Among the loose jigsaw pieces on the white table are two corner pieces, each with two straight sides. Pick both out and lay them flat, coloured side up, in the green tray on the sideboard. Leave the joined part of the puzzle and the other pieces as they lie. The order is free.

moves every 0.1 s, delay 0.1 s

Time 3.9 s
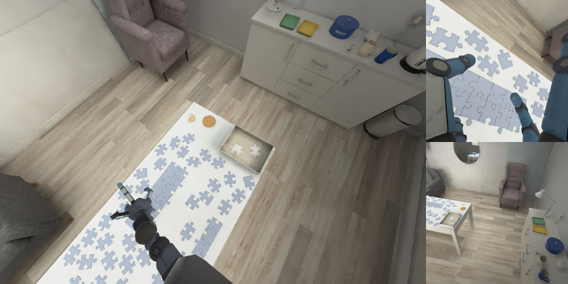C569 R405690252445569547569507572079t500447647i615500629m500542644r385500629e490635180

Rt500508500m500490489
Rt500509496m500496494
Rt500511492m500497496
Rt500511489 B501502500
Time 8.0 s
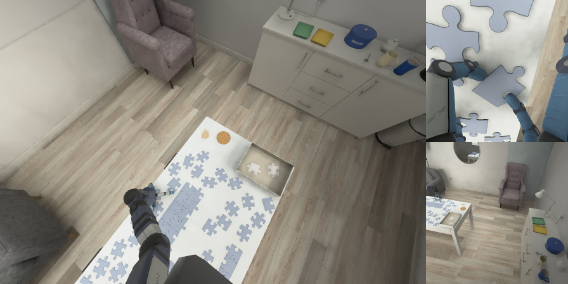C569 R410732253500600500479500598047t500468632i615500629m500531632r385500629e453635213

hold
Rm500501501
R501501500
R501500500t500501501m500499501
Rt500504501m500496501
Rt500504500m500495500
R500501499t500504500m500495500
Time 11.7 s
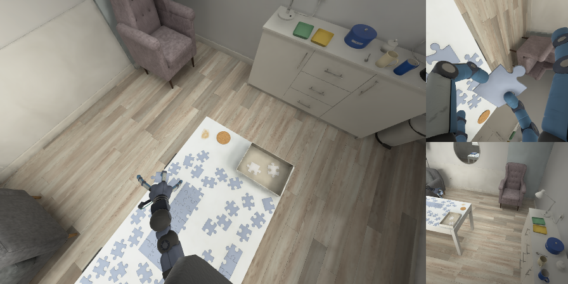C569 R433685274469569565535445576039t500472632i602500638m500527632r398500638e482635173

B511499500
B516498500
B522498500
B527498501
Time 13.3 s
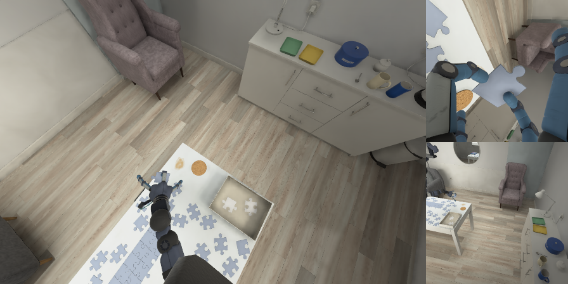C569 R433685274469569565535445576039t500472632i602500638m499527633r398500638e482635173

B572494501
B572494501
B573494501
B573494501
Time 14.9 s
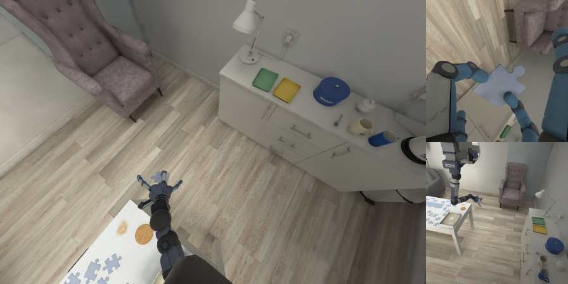C569 R433685274469569565535445576039t500472632i602500638m500527632r398500638e482635173

B538497501
B533497500
B528498500
B522498500
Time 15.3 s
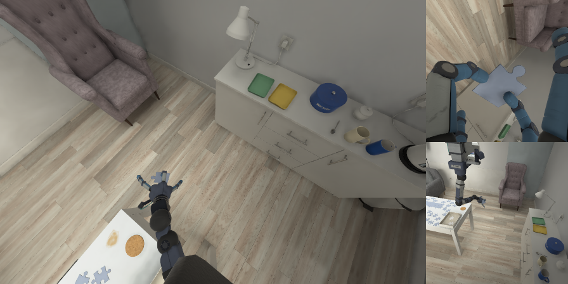C569 R433685274469569565535445576039t500472632i602500638m500527632r398500638e482635173

B517499501
B512499500
hold
B503500500
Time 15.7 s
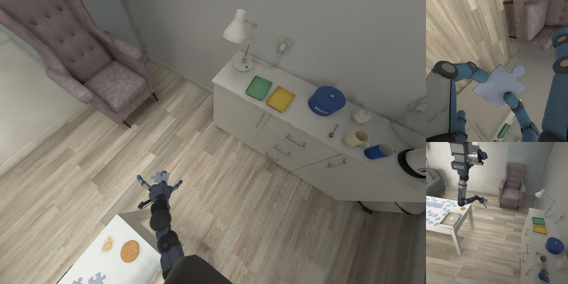C569 R433685274469569565535445576039t500472632i602500638m500527632r398500638e482635173

B505500501
B511499500
B517498500
B523498500
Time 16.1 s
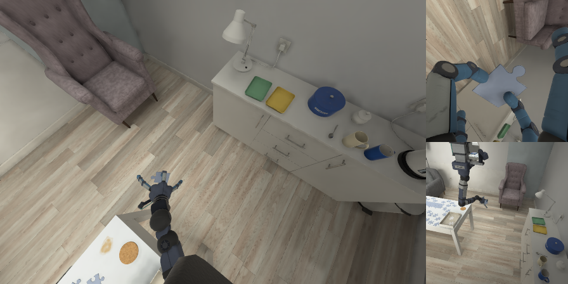C569 R433685274469569565535445576039t500472632i602500638m500527632r398500638e482635173

B529497500
B534497500
B539497500
B543496500
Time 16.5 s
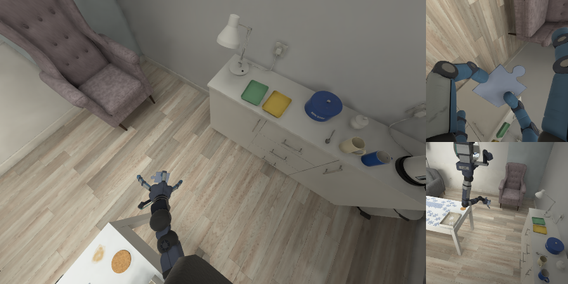C569 R433685274469569565535445576039t500472632i602500638m500527632r398500638e483635173

B548496500
B552495500
B556495500
B559495500
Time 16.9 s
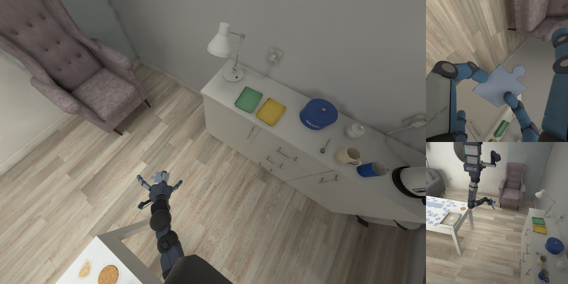C569 R433685274469569565535445576039t500472632i602500638m500527632r398500638e482635173

B563495500
B566494500
B568494500
B569494500
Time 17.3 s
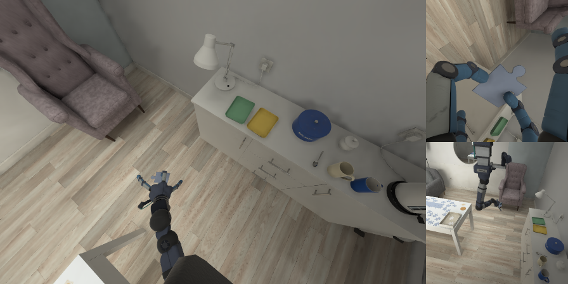C569 R433685274469569565535445576039t500472632i602500638m500527632r398500638e482635173

B571494500
B572493499
B573493499
B573494500
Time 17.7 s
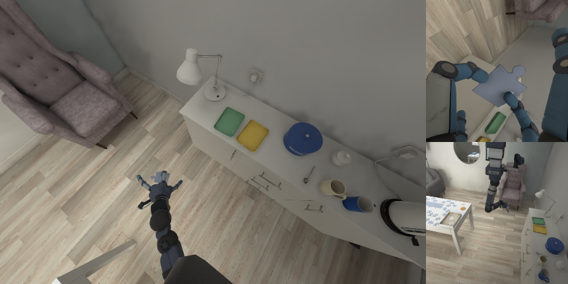C569 R433685274469569565535445576039t500472632i602500638m500527632r398500638e482635173

B573494500
B572494500
B570494500
B568494500
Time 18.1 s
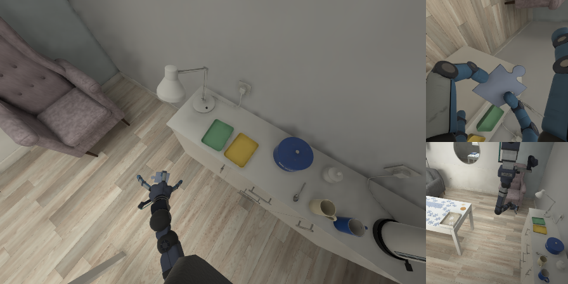C569 R433685274469569565535445576039t500472632i602500638m500527632r398500638e482635173

B566494500
B564494500
B561495500
B557495500
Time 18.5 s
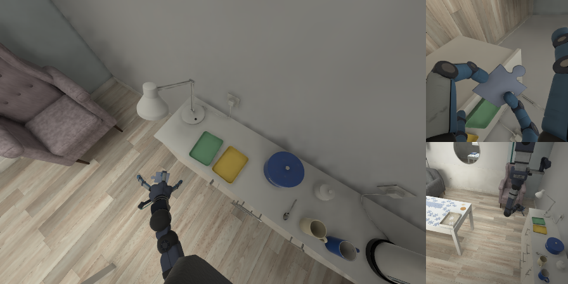C569 R433685274469569565535445576039t500472632i602500638m500527632r398500638e482635173

B554495500
B550495500
B545496500
B540497500
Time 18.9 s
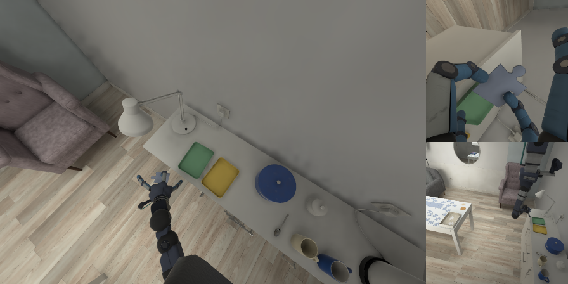C569 R433685274469569565535445576039t500472632i602500638m500527632r398500638e482635173

B535497500
B530497500
B524498500
B519499500
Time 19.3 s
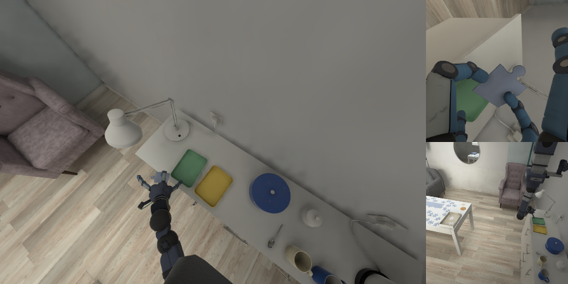C569 R433685274469569565535445576039t500472632i602500638m500527632r398500638e482635173

B513499500
B507499500
hold
hold
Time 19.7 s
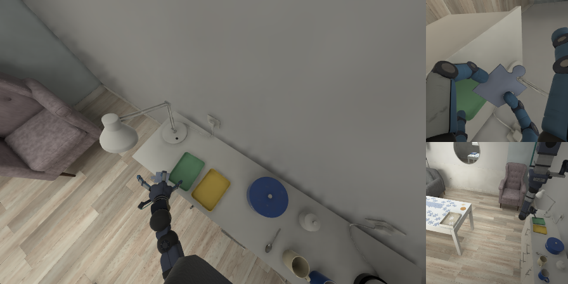C569 R433685274469569565535445576039t500472632i602500638m500527632r398500638e482635173

R509501507495504497500
R519503516490507495500
R525505523489509495500t500502500m499496498
R529509524489511495500
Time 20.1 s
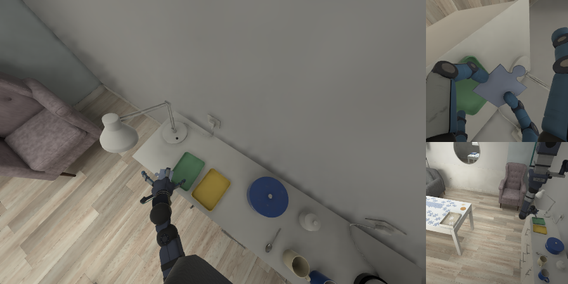C569 R441687279478578559539451578039t500472633i602500638m500526632r398500638e477637179

R531513525489512496500
R532516526489513498500
R529519524488512498500
R524520520487510498500
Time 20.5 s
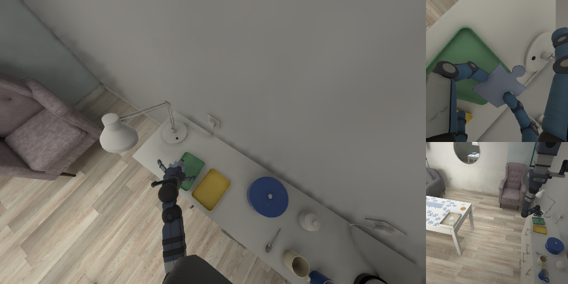C569 R454694290491588547551463578039t500472633i602500638m499526632r398500638e471639194

R518521515485509498500
R513520511484508498500
R507517508485506499500
R505515505486505499500
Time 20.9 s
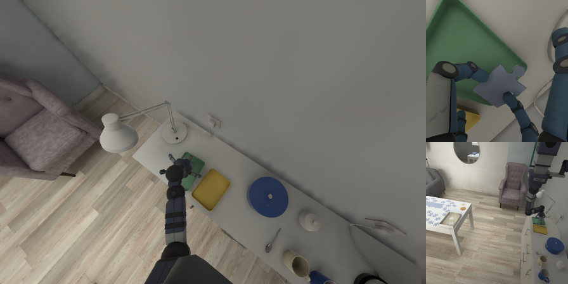C569 R460703294497596527560480578039t500472633i602500638m499526632r398500638e469638211

R503513503487504499500m501497498
R500510502488503499500
R500506500
R500502500498500500500
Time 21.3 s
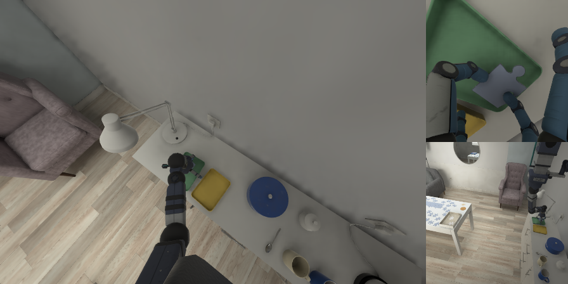C569 R461708295499599512563491577039t500472633i602500638m500526632r398500638e468635221

hold
hold
hold
hold
R501510503496500500500
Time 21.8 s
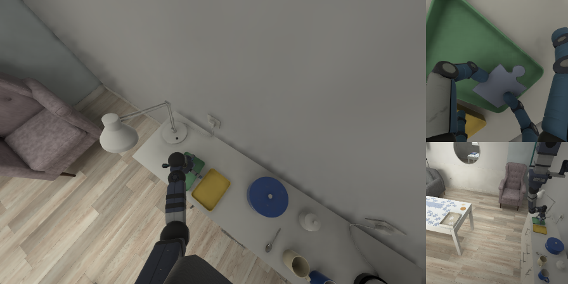C569 R461708295499599511563492577039t500472633i602500638m500526632r398500638e468635222

R503520506492500499500t500503498m501498499
R504519505492500499500
R503515499494500500500
R504512497
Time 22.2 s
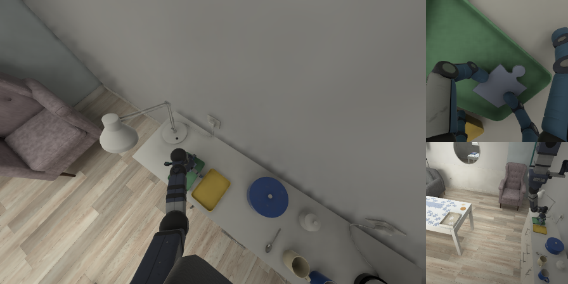C569 R462715296500600501563499578039t500472633i602500638m500527632r398500638e468631232

R503509498
hold
Rt500502499m500498499
Rt500501500m500499500
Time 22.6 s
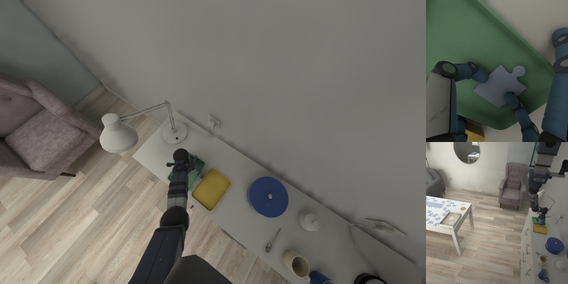C569 R463718295500600500563500578039t500472633i602500638m500527632r397500638e468631233

Rt500499500m500501500
hold
Rt500498500m500502500
Rt500498500
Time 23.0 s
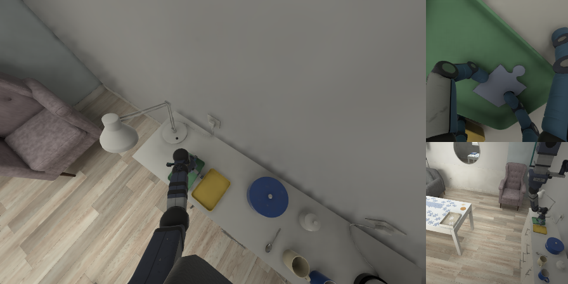C569 R463718295500600500563500578042t500471633i602500638m500528632r397500638e468631233

Rt500497500m500503500
hold
hold
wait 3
R500493500
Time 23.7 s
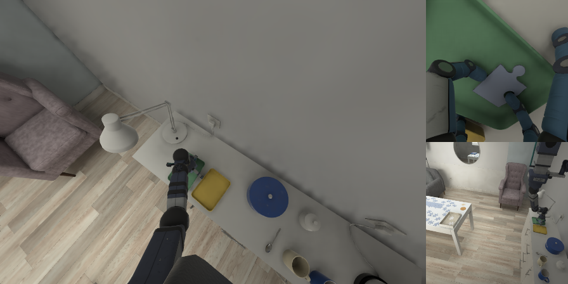C569 R463718295500600500563500578047t500468633i602500638m500531632r397500638e468631233

R499486499502500500500
R499486499507500500500i504500497r496500497
R499489498512500501500i507500496r492500494
R498488497516500502500i507500496r491500493
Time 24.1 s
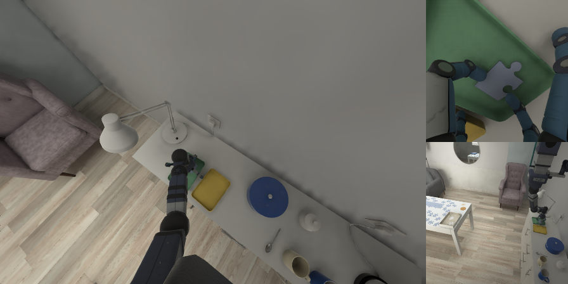C569 R463713295500600507563495578047t500468633i604500636m500531632r396500637e469634224

R497486495517499502500t500498502i506500496m500503502
R495483494518495501500t500495506i504500496m500506506r495500496
R494479494518490499500i504500497
R490475491517482496500r498500498
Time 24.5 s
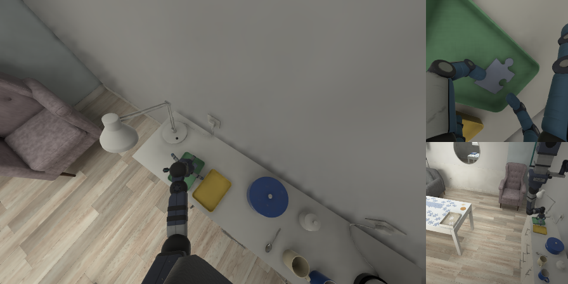C569 R461706294497594533559476577054t500465637i612500632m500535636r388500631e470638205

R486473489516475492500t500499501r498500499
R482474486515471490500
R480475484513470489500
R477478482512469488500
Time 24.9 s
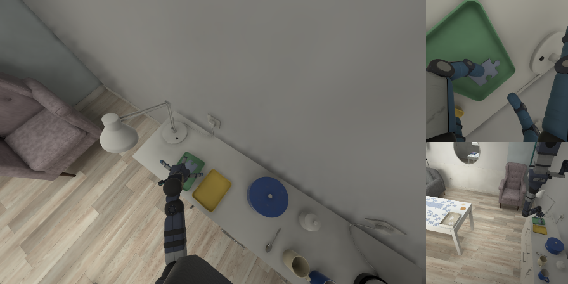C569 R454694289491585551523452585058t500463639i614500629m500537638r385500629e472639189

R475480481512469488500
R473483480511470488500
R472486479512470489500
R473489480515473491500
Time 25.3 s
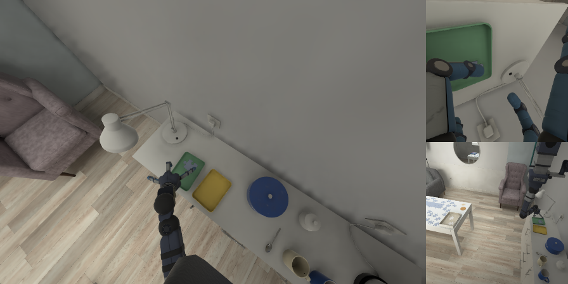C569 R443685281481578559475438574058t500463639i614500629m500537638r385500629e477637179

R478493481516477493500
R487496489511486496500
R495499497
hold
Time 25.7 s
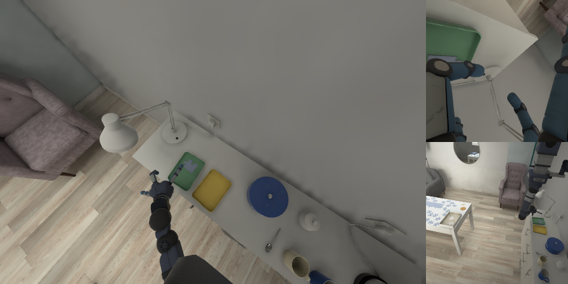C569 R435682275470569566451430551058t500463639i614500629m500537638r385500629e482635173

R500501500
hold
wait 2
B497499500
B493497500
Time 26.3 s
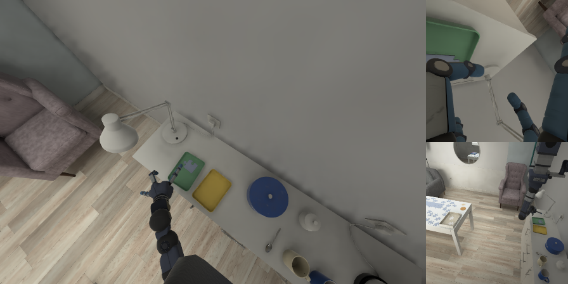C569 R435682275470569566451430552058t500463639i614500630m500537638r385500629e482635173

B490496500
B486495500
B482494500
B479493500
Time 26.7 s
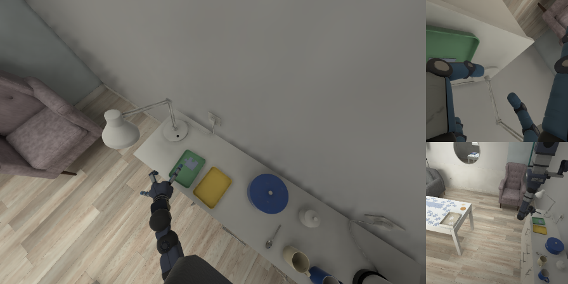C569 R435682275470569566451430552058t500463639i614500630m500537638r385500629e482635173

B476491499
B473490499
B469489500
B466488500
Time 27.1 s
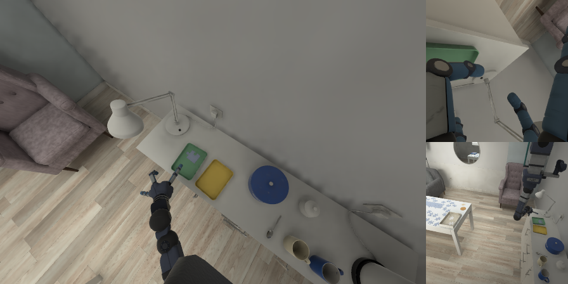C569 R435682275470569566451430552058t500463639i614500630m500537638r385500629e482635173

B463486499
B460485499
B457485500
B455484500
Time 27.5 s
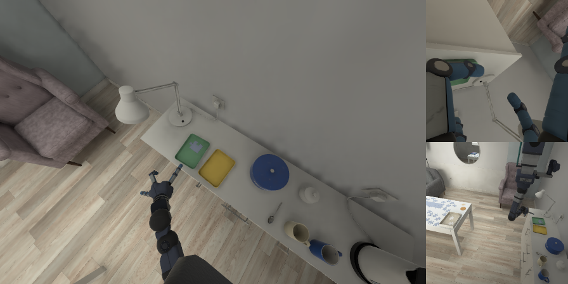C569 R435682275470569566451430552058t500463639i614500630m500537638r385500629e482635173

B452483499
B449482499
B447481499
B445480500
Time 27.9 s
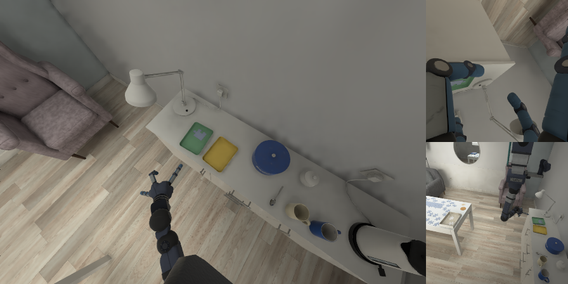C569 R435682275470569566451430552058t500463639i614500630m500537638r385500629e482635173

B442479500
B440478499
B438477499
B437477499
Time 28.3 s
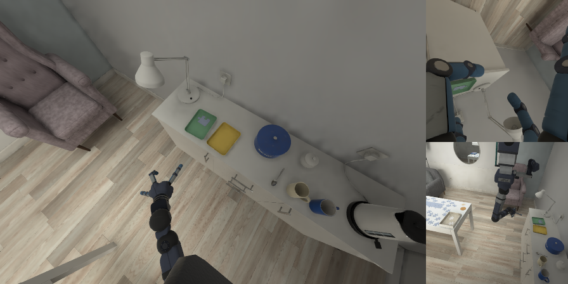C569 R435682275470569566451430552058t500463639i614500630m500537638r385500629e482635173

B435477499
B434476499
B433476499
B432476499
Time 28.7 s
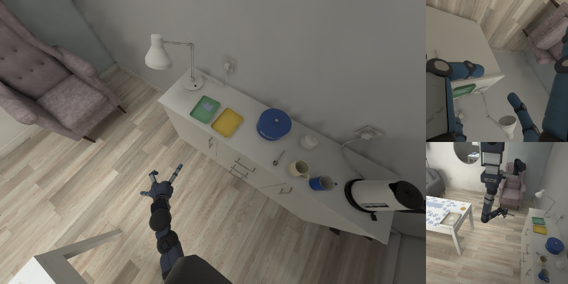C569 R435682275470569566451430552058t500463639i614500630m500537638r385500629e482635173

B431475500
B430474500
B429474499
B429475499
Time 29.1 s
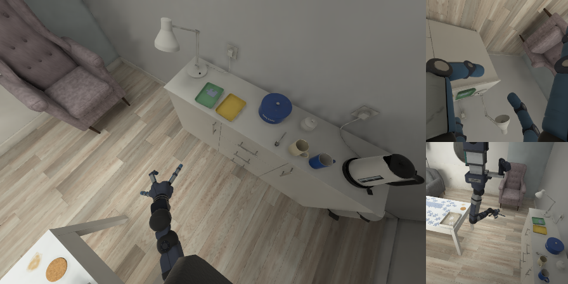C569 R435682275470569566451430552058t500463639i614500630m500537638r385500629e482635173

B429475499
B429475499
B429474499
B429474499
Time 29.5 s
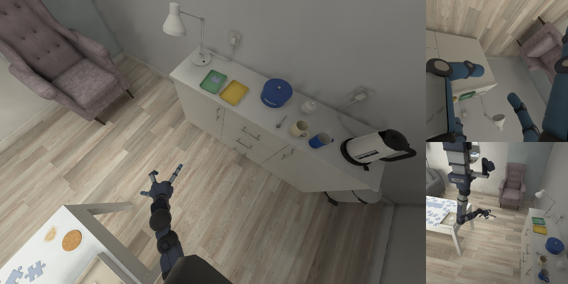C569 R435682275470569566451430552058t500463639i614500630m500537638r385500629e482635173

B430475499
B431475499
B432475499
B433476499
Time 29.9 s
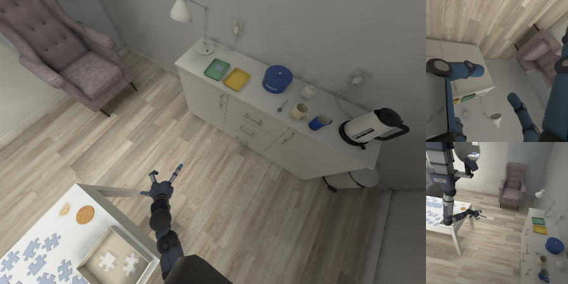C569 R435682275470569566451430552058t500463639i614500630m500537638r385500629e482635173

B434477499
B435477500
B437477500
B438477499
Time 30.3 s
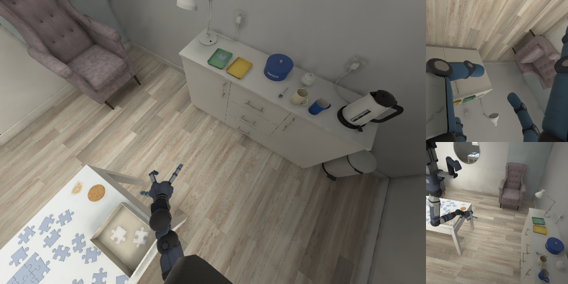C569 R435682275470569566451430552058t500463639i614500630m500537638r385500629e482635173

B440478499
B442479499
B445480499
B447481499
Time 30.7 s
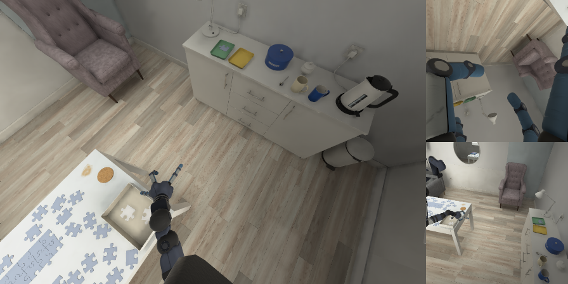C569 R435682275470569566451430552058t500463639i614500630m500537638r385500629e482635173

B450482500
B452483500
B454484499
B457485499
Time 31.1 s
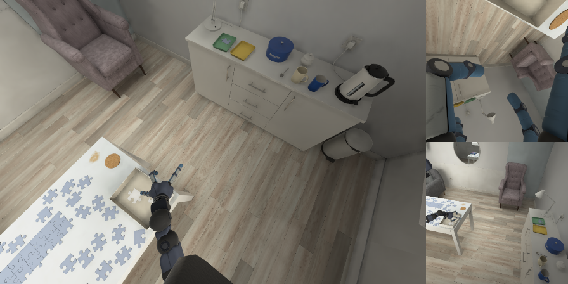C569 R435682275470569566451430552058t500463639i614500630m500537638r385500629e482635173

B460486500
B463486500
B467487499
B470489499
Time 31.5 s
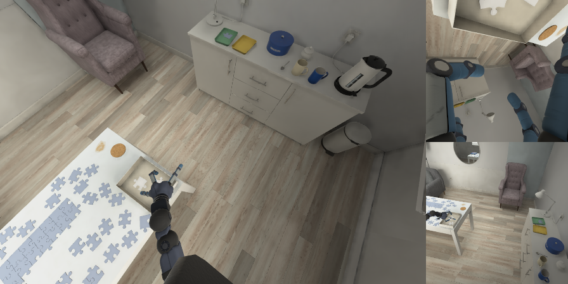C569 R435682275470569566451430552058t500463639i614500630m500537638r385500629e482635173

B473491500
B476492500
B479492500
B483493500
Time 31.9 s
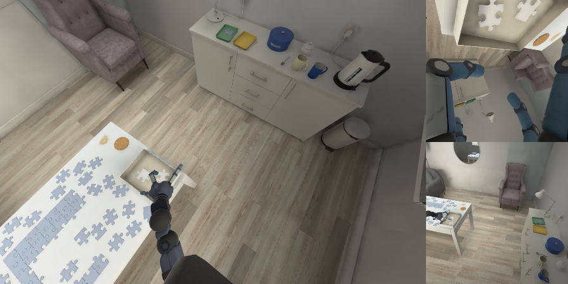C569 R435682275470569566451430552058t500463639i614500630m500537638r385500629e482635173

B486495500
B490497500
B493498500
hold
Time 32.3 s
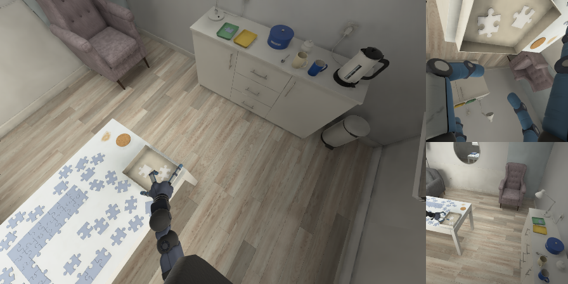C569 R435682275470569566451430552058t500463639i614500630m500537638r385500629e482635173

hold
hold
hold
R491502487498491495500t500501499m500499499
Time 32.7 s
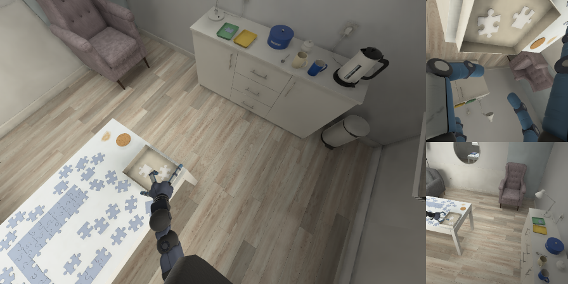C569 R435682275470569566451430552058t500463639i614500630m500537638r385500629e482635173

R482504473496482490500t500504495m500496495
R477507465497477488500t500506496m500496499
R474510464498475488500t500510496i497500502m500486495r503500502
R474513463499473488500t500500499i500500499m500498497r501500500
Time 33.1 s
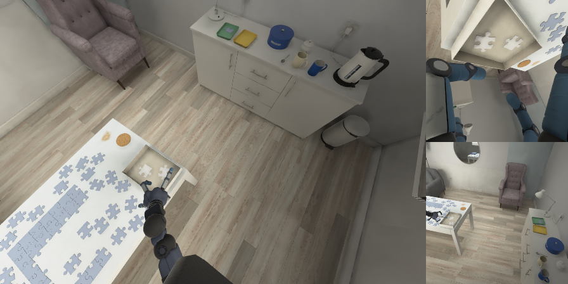C569 R425685261464577552426442535045t500470634i613500630m500531635r386500630e487634174

R475515463500473489500t500501499i501500499m500499499
R475519463500473490500t500497499m500505499r498500498
R476521466499472489500r499500499
R477526469498472487500
